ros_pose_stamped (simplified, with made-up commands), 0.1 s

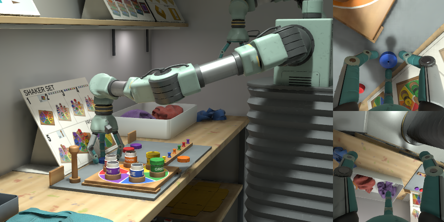R 408 -325 306, 0 0 -100, 0 100 0, 142, tips 0 -82 147, 71 41 147, -71 41 147. L 601 363 24, 0 0 -100, 25 97 0, 53, tips 0 35 147, 30 -17 147, -30 -17 146. Base. Camera -368 1642 447, 49 -86 -16, -87 -50 0
right_pose: {position: {x: 0.4083, y: -0.3251, z: 0.3060}, orientation: {x: -0.001, y: -1.000, z: -0.001, w: 0.000}}
right_gripper: {position: 0.1421}
right_thumb: {thumb_x: 0.0000, thumb_y: -0.0818, thumb_z: 0.1467}
right_index: {index_x: 0.0707, index_y: 0.0408, index_z: 0.1467}
right_middle: {middle_x: -0.0707, middle_y: 0.0408, middle_z: 0.1467}
left_pose: {position: {x: 0.6007, y: 0.3633, z: 0.0241}, orientation: {x: 0.125, y: 0.992, z: 0.000, w: 0.001}}
left_gripper: {position: 0.0534}
left_thumb: {thumb_x: 0.0000, thumb_y: 0.0350, thumb_z: 0.1465}
left_index: {index_x: 0.0301, index_y: -0.0172, index_z: 0.1466}
left_middle: {middle_x: -0.0297, middle_y: -0.0171, middle_z: 0.1464}
base: {forward: 0.0000, left: 0.0000, turn_left: 0.000}

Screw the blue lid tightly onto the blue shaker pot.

right_pose: {position: {x: 0.4086, y: -0.3250, z: 0.3059}, orientation: {x: -0.001, y: -1.000, z: -0.001, w: 0.001}}
left_pose: {position: {x: 0.6008, y: 0.3634, z: 0.0242}, orientation: {x: 0.125, y: 0.992, z: 0.000, w: 0.001}}
left_gripper: {position: 0.0356}
left_thumb: {thumb_x: 0.0000, thumb_y: 0.0231, thumb_z: 0.1465}
left_index: {index_x: 0.0201, index_y: -0.0112, index_z: 0.1466}
left_middle: {middle_x: -0.0198, middle_y: -0.0111, middle_z: 0.1464}
base: {forward: -0.0001, left: 0.0000, turn_left: 0.000}
